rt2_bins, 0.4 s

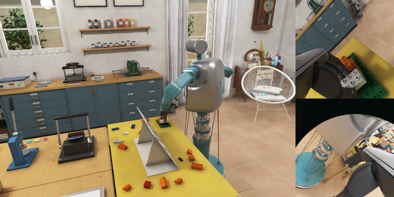R 102 -398 290, 1 0 -100, 0 100 0, 96, tips 15 -12 123, 21 106 124, 4 106 125. L 269 273 53, 0 0 -100, -69 72 0, 29, tips 15 -23 125, 21 -67 126, 4 -67 126. Base. Camera -359 1590 756, 48 -81 -33, -87 -50 -5

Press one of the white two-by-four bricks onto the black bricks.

0 128 128 128 128 128 128 0 128 128 128 128 128 128 128 128 128 128 128 116 129 129 128 227 130 109 121 127 139 124 128 133 126 128 128 128
